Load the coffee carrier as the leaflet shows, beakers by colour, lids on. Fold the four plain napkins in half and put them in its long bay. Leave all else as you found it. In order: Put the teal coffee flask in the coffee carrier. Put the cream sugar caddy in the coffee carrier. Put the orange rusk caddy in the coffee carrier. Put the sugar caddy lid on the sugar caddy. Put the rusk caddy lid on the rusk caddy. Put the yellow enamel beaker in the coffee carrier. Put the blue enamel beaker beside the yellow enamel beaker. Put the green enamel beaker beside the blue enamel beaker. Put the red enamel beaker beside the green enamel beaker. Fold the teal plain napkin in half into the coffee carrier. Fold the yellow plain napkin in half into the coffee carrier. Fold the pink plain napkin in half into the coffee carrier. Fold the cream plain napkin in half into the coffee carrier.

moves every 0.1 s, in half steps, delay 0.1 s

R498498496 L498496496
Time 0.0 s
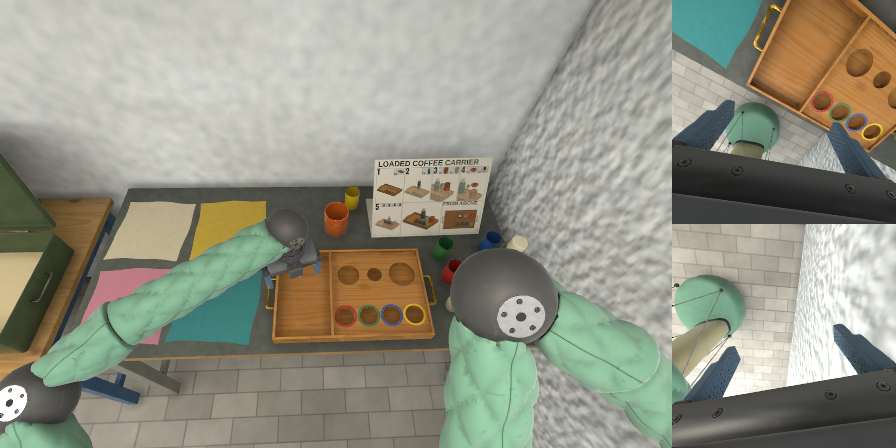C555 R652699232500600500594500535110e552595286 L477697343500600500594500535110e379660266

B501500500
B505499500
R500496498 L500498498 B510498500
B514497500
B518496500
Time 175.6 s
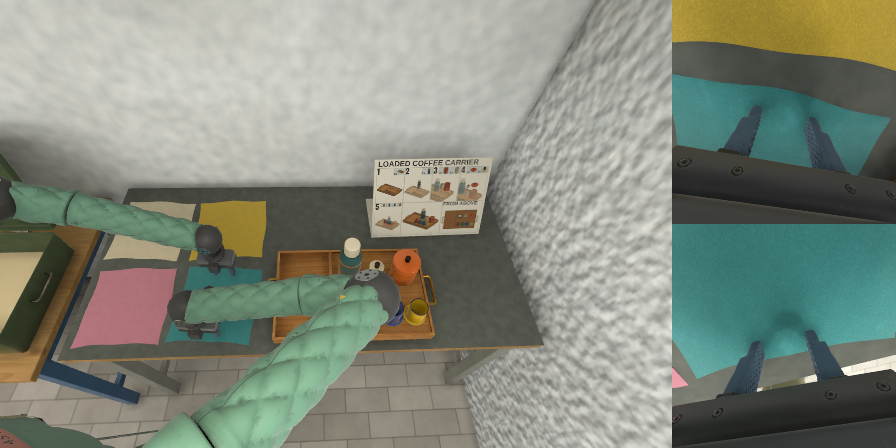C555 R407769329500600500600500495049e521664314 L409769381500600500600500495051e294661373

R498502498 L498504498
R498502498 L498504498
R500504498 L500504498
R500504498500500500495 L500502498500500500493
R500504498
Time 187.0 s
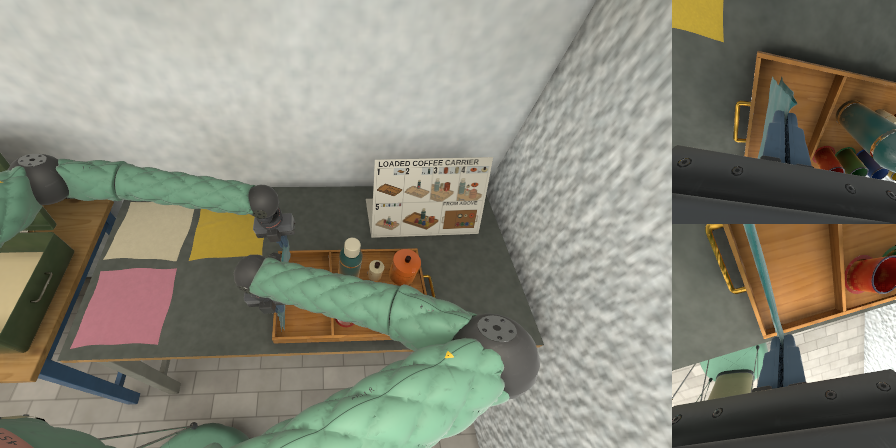C555 R470728334518598501598482503002e560626274 L468728387519598501598481503002e333649377

R566502500499500490500 L563500501501498492500
R559500501499500492500 L560498499501498492500
R554500500501500494500 L555498502501500492500e557516485
R544498499501500494500 L544498501e551510486
R536498500 L534498500502500496500e545512487
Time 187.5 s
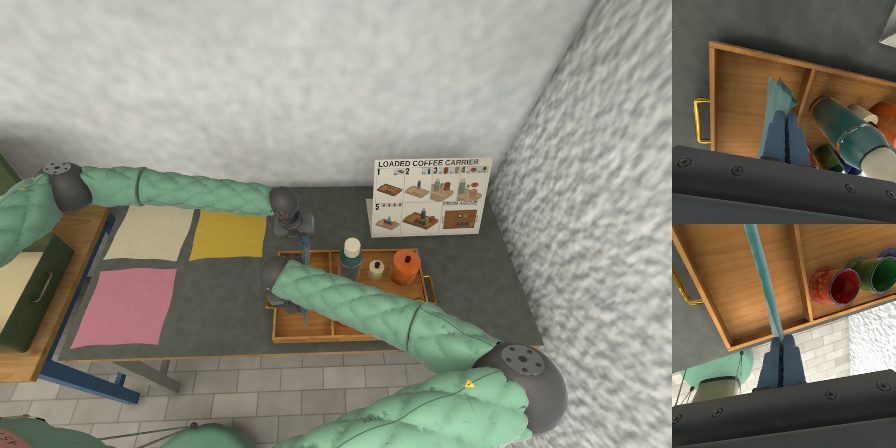C555 R485729335524597501597476503002e564625264 L483729387524597501597476503002e345652374

R524498501500500496500 L522496499e535514488
R514498498 L512498499500500496500e525512491
L504496500
R498496498
hold
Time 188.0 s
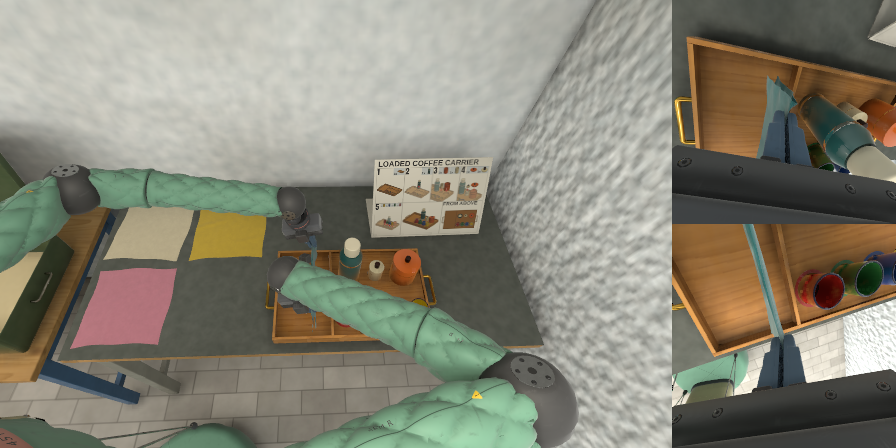C555 R489729335525597501597475503002e564624262 L487728388526596501596474503002e348652374

hold
hold
hold
hold
L496496498
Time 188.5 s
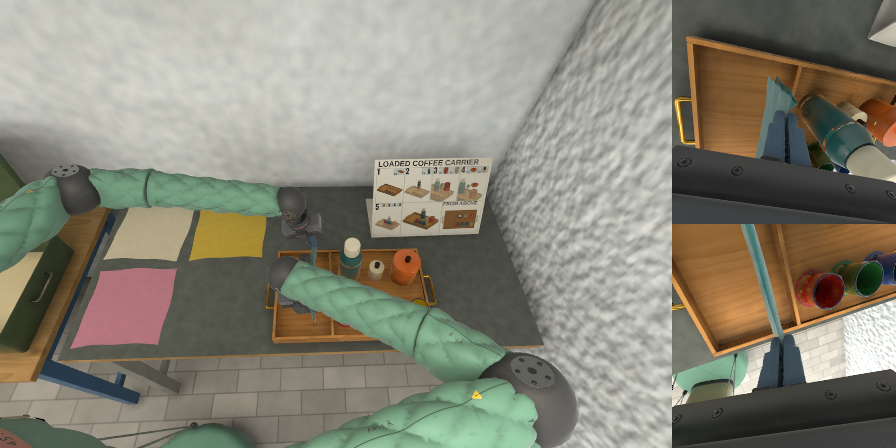C555 R489729335525597501597475503002e564624262 L487728387526596501596474503002e348652374

R496496498
hold
hold
hold
hold
hold
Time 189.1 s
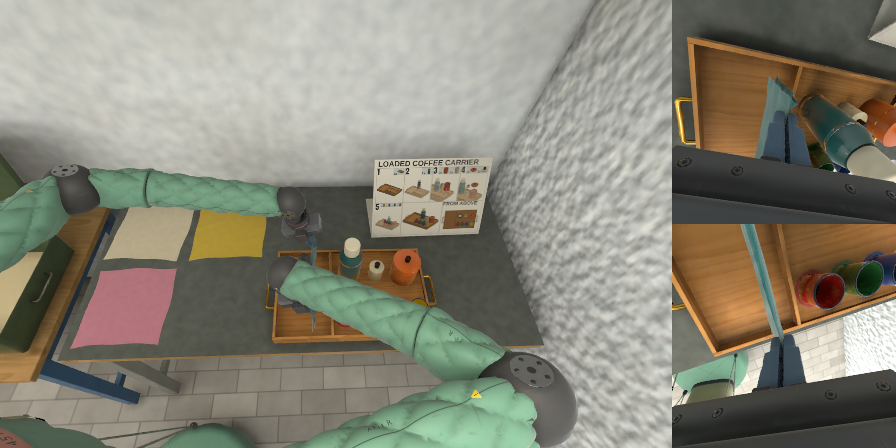C555 R489729335525597501597475503002e564624262 L487728388526596501596474503002e348652374

hold
R502502500500500498500 L502502500
R506508501500498496500 L506508501502500496500
R514516502501498492500 L514518502501500494500
R521522506501500490500 L521524506501500490500
R523528507501500490500e491510523 L523528507501500490500
R521528506501500490500e491510523 L521528508501500490500
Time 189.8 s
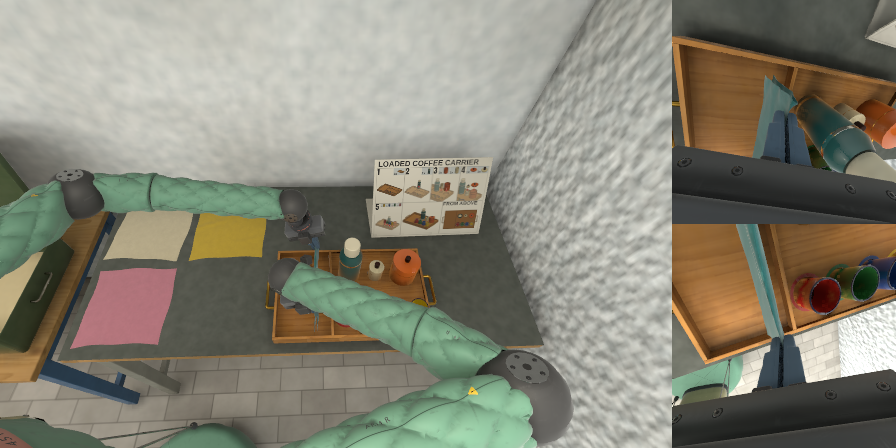C555 R493733336531595501595469503002e563626264 L491733389531595501595469503002e350657372

R514526502501500492500e492512519 L517526504501500492500
R510524501501500494500e492510519 L512522501501500494500
R506524499501500494500 L506524497501498494500
R502520498499500494500 L502522498501498494500
R496520496499500494500 L494522499501500494500
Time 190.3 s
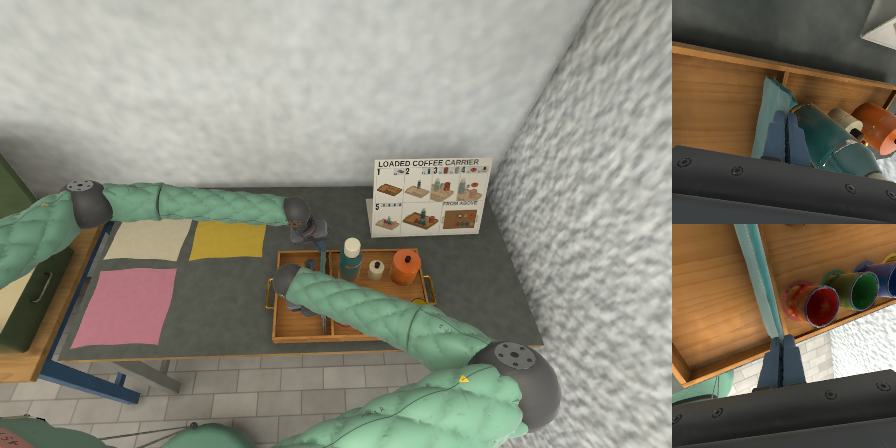C555 R497741337537593502593463503002e562628268 L495741390536593502593463504002e351663369

R490518499 L490516499
R482516498501500494500 L482514498499500494500e493518495
R477514497501500494500 L479512496499500492500
R473512497501500492500 L473514497501500492500
R473512497501500492500 L471514497501500492500
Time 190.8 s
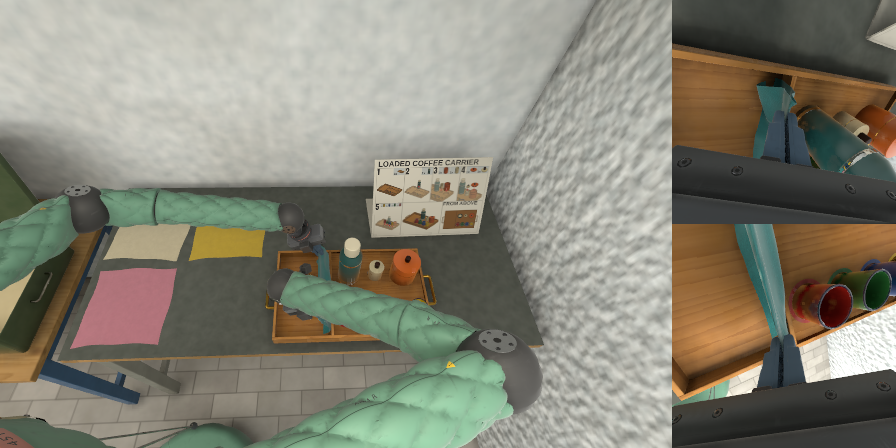C555 R493746337541591502591459503002e559632275 L492746390541591502591459503002e345667370

R471514497499500490500 L471512497501500490500
R471514497499500490500 L471512497501500490500
R471514497501500490500 L471514497501500490500
R473514495501500490500e473516545 L471514497499500490500
R471516495501500490500 L471514497499500490500
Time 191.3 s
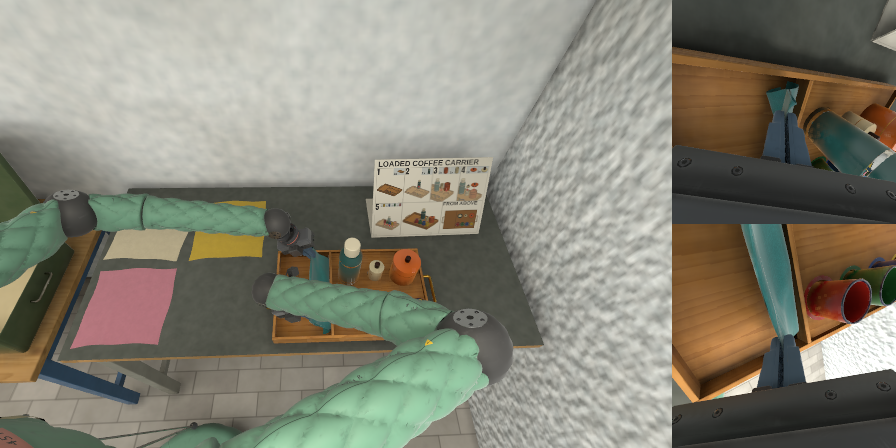C555 R487750337549587502587451503002e553636285 L485750390549587502587451503002e335672369

R471516497501500490500 L473514497501500490500
R471518497501500490500 L471518497501500490500e477524493
R471518497501500490500 L471518497501500490500e479520494
R471518497499500492500 L472516499501500492500e475522491
R471518497499500492500 L473516495501500492500e479526488
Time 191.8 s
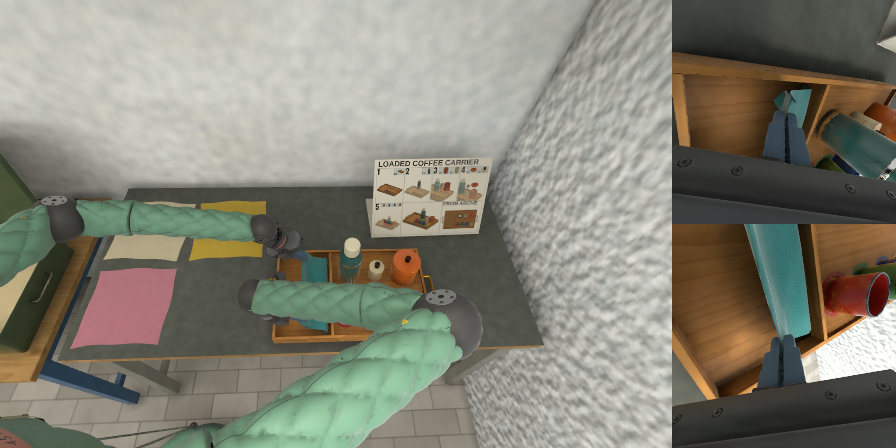C555 R480755337556583503583444503002e546642295 L478755389556583502583444503002e325677368

R473516495501500490500 L471518495501500490500e477526489
R473516495501500490500 L471516497501500490500
R473518497501500492500 L471516497501500490500
R476516499501500492500 L476514499499500492500
R479510496 L481512496499500494500
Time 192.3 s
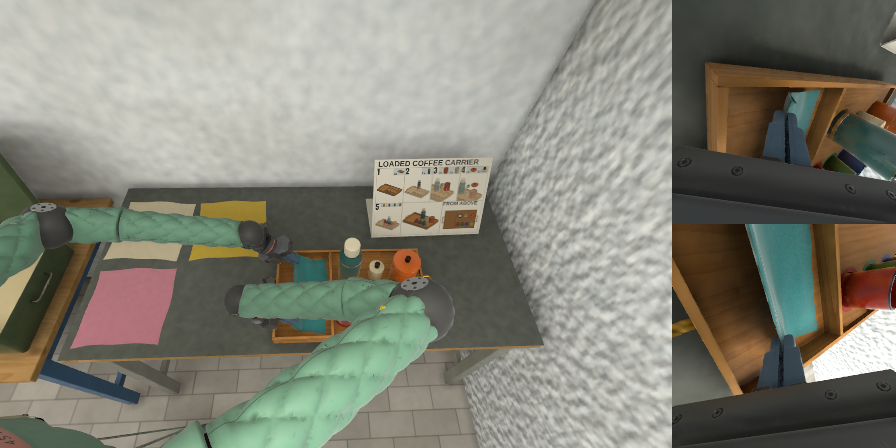C555 R474760336562578503578438503002e538648303 L471760389562578503578438503002e316682366

R486506498500500496500 L486506498502500496500
hold
R498498498500500498500
hold
hold
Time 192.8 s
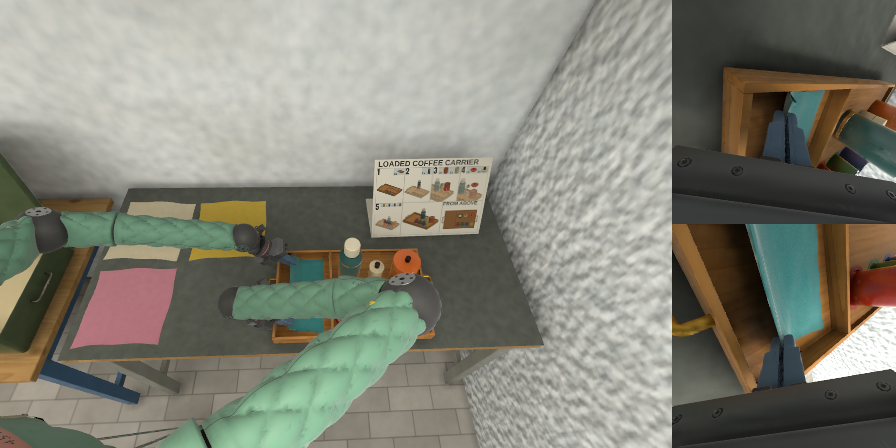C555 R472762336564576503576436503002e536650305 L469762389564577503577436502002e314683365

R496496498500500500515 L498496498498500500515
R496494498500502500500
hold
R498496498 L498496496
R492492497 L494490497
R486486498e491494513 L485484496
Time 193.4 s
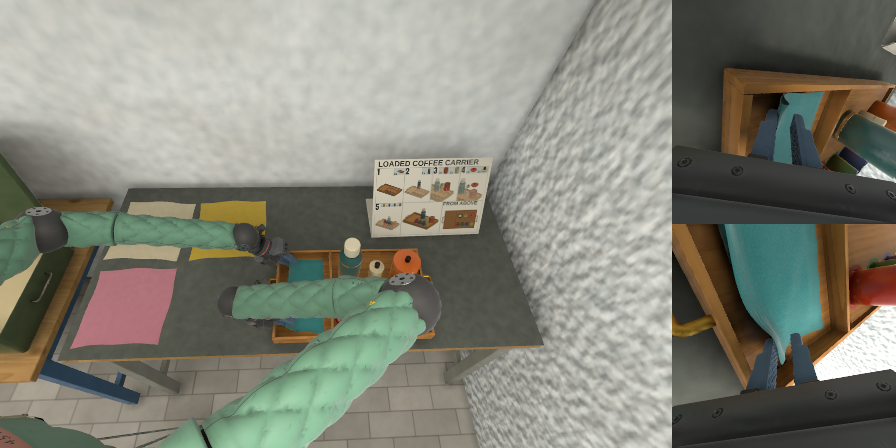C555 R471761336564577502577436502017e536650305 L469762389564577502577436503017e314683365

R480478498500500502500 L479478496500500502500
R475472497500500504503 L473472497500500504503
R469464496499500506500 L470464498501500506500
R465460496499500510506 L466460498499500510509e488466516
R464452498500500516500 L465450496500500516500
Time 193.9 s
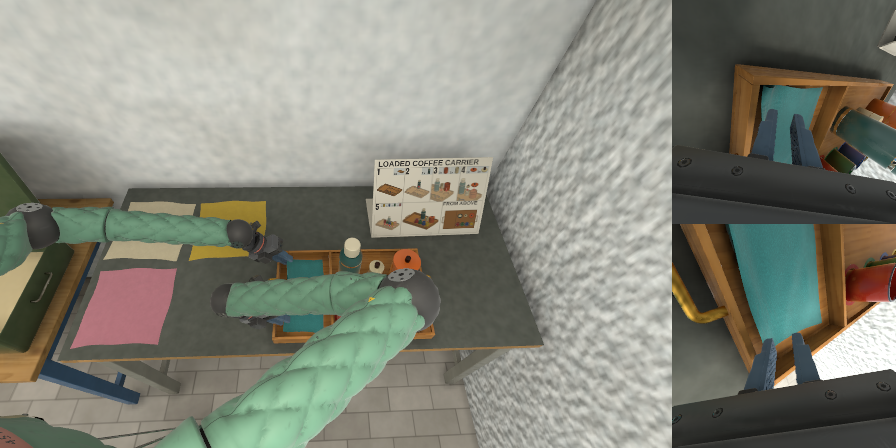C555 R465755336562579502579438503026e536647307 L464756389562579502579438503025e308678368

R463448496500500520508 L463446496498500520508
R466444498499500524500e526472479 L465442496499500524500
R467446496499500528506e527468475 L468444498499502528506
R473452497499500526500 L475452497499502526500
R482464498500500520500 L481464496499500522500
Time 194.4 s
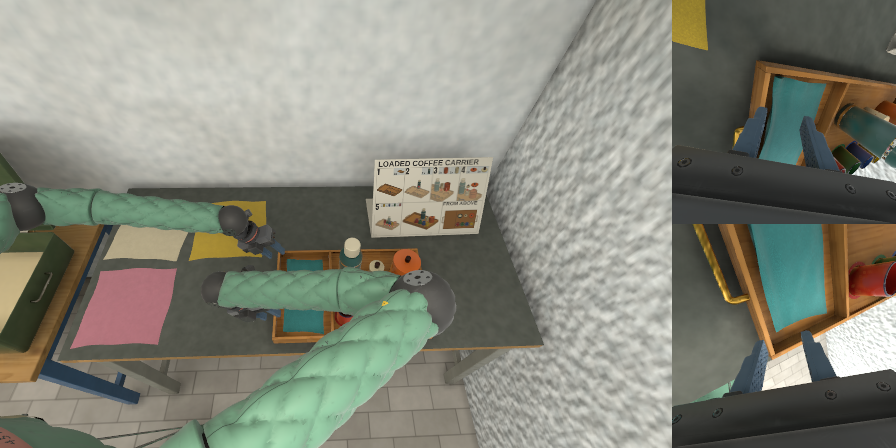C555 R457743336544590502590456503040e543640300 L455742389544590502590455503040e309663374

R490480499499500512500 L488482497
hold
hold
hold
R493498505 L493496505500500502500
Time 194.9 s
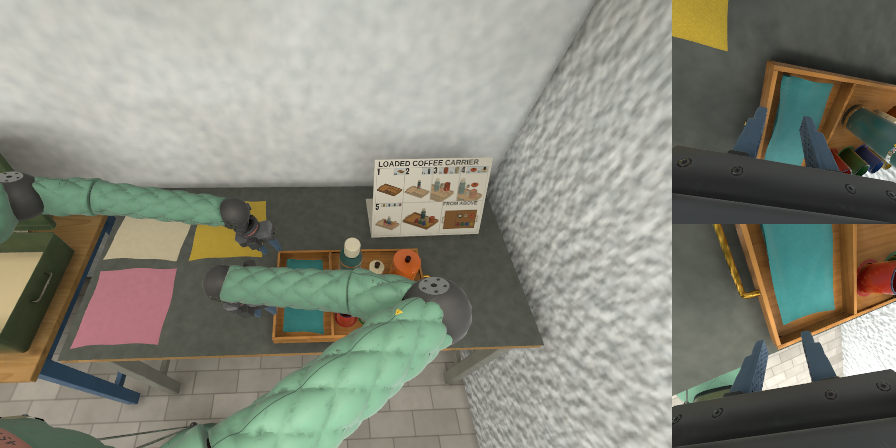C555 R456739336537593501593463503040e544639298 L454740388538593501592462504040e310661375

R487498514500500502500 L487496514500500504500
R477498527499500506500 L479496529499500506500e508490503
R469498542499500508503 L469498542499500508503
R459498559499498510500 L457496559499500510500
R450498572499498512504 L448496571499500512504
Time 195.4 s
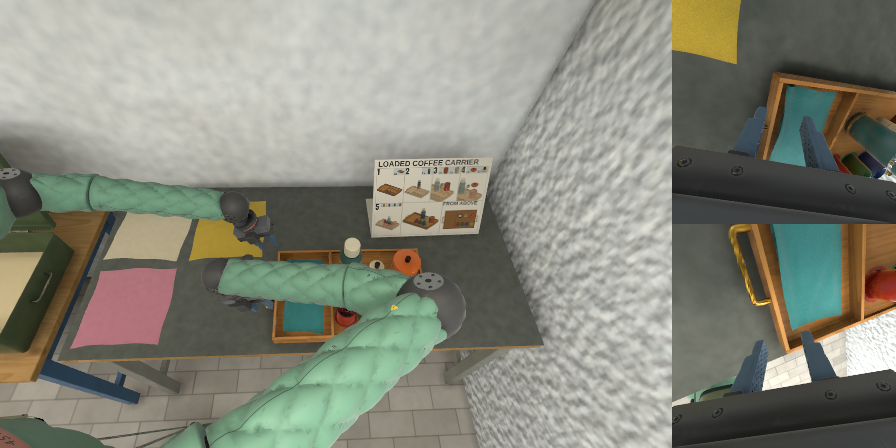C555 R451739343533594501594467503043e540640303 L449740396533594501594467504040e308658375

R447498577500500514500e463508543 L445494579500500514500
R443496581500500516500e459508545 L445496579500498516500e513482507
R443496583500498516500e459510543 L443496581500498516500e515482506
R445496579502498514500e457514541 L445494579502500516503e517486504
R445498579502500514500e455518542 L441496581500500516500e523490503
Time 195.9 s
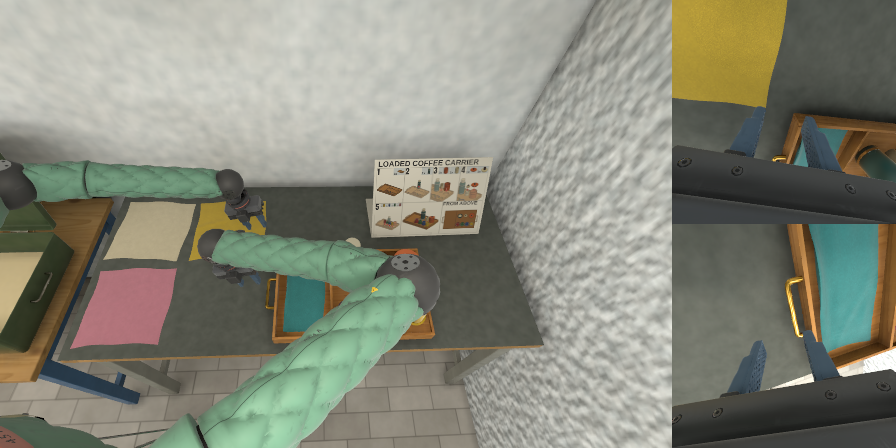C555 R437740364521598500598479505044e531641313 L435739416521598500598479505047e307652377

R445498581500500516504e454518540 L443498579500500516500
R443498581500498516500 L443496579500498514500
R443496581500498516505 L443494579500498514500
R444500575500500514500 L443498577500500514500
R448506571501500512500 L446504571502500514503
